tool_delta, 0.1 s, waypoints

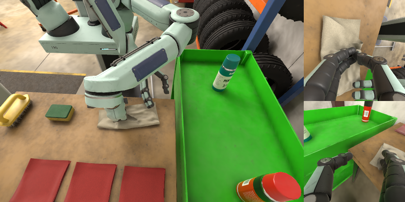R 42 516 438, 61 53 -59, -70 0 -72, 84, tips 0 -16 177, 15 91 178, -15 91 178. L -147 522 345, -9 91 40, -19 -41 90, 0, tips 0 6 176, 15 -5 179, -15 -4 178. Camera 1345, -2 80 60, 100 2 0

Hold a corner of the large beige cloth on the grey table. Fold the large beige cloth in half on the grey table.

R500500501500500500501t500499500i500500499m500499500 L499500503500499500500t500472484i500524487m500522489
